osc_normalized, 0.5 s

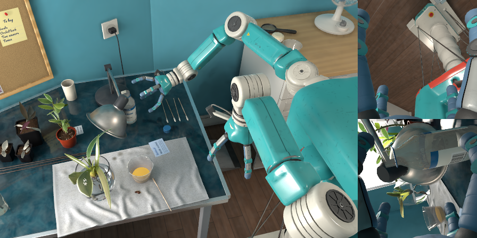R 529 -590 124, 93 22 -28, -35 70 -62, 121, tips 0 -68 123, 67 0 123, 0 67 123, -67 0 123. L 351 -52 360, 0 0 -100, 0 -100 0, 126, tips 0 73 123, 73 0 123, 0 -73 123, -73 0 123. Camera 634 452 1052, -17 -68 -72, -97 23 1

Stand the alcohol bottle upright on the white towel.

[-0.036, -0.044, -0.160, -0.042, -0.228, 0.111, -0.93, 0.000, 0.000, 0.000, 0.000, 0.000, 0.000, 0.000, 0.000, 0.000, 0.000, 0.000, 0.000, 0.000, 0.000, 0.000, 0.000, 0.000, 0.000, -1.00, 0.000, 0.000, 0.000, 0.000, 0.000, 0.000, 0.000, 0.000, 0.000, 0.000, 0.000, 0.000]
